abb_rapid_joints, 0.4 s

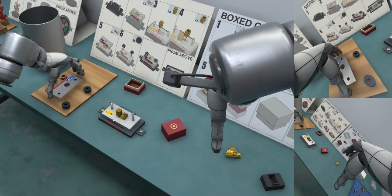R joints 7 99 44 110 -78 100 -151, 384 -411 282, 0 0 -100, 100 0 0, 104, tips 9 -10 133, 25 112 135, 7 113 135, -11 113 131. L joints 100 58 -100 121 56 -53 88, 645 79 33, 0 -6 -100, -97 25 -2, 104, tips 8 19 127, 25 -121 130, 6 -122 130, -11 -122 126. Torso joints 549. Base. Camera -11 -396 688, 70 21 -69, 28 -96 -1
T_ROB_R: MoveAbsJ [7.1,99.4,44.4,110.5,-78.4,100.4,-151.1], vmax, fine, tool0;
T_ROB_R: g_MoveTo 103.7;
T_ROB_R: Set_thumb [8.8,-10.0,133.1];
T_ROB_R: Set_index [24.9,112.2,134.9];
T_ROB_R: Set_middle [6.5,112.7,135.3];
T_ROB_R: Set_ring [-11.4,113.1,131.3];
T_ROB_L: MoveAbsJ [100.2,58.0,-100.5,121.2,55.8,-53.0,87.6], vmax, fine, tool0;
T_ROB_L: g_MoveTo 103.7;
T_ROB_L: Set_thumb [7.9,18.7,127.4];
T_ROB_L: Set_index [24.6,-120.9,129.6];
T_ROB_L: Set_middle [6.4,-121.5,130.2];
T_ROB_L: Set_ring [-11.1,-122.1,125.9];
Set_torso [548.9];
Set_base [0.0,0.0,0.0];

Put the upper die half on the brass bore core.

T_ROB_L: MoveAbsJ [98.9,57.6,-100.6,121.1,54.0,-53.0,88.4], vmax, fine, tool0;
T_ROB_L: Set_thumb [7.7,18.4,127.9];
T_ROB_L: Set_index [25.4,-121.1,129.5];
T_ROB_L: Set_middle [6.4,-121.2,129.4];
